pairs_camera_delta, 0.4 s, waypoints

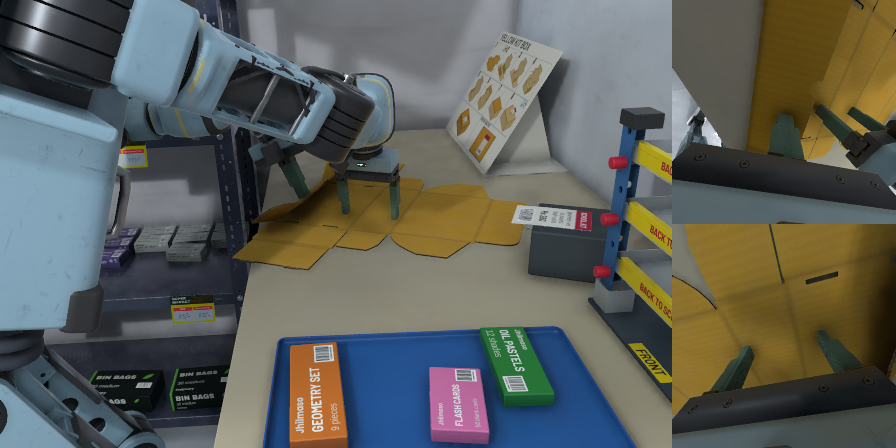R 65 -28 1158, 10 86 51, -92 -11 37, 89. L -67 -65 1193, 43 87 22, 82 -29 -49, 0. Base. Camera 454, -5 -92 -40

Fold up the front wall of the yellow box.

R: position x=-2 y=+6 z=+3 rotation rx=-0.3 ry=+0.0 rz=+0.2 grip=+1 | L: position x=-41 y=-34 z=+7 rotation rx=+1.9 ry=-2.1 rz=+4.6 | base forward=+0 left=+0 turn_left=+0.0
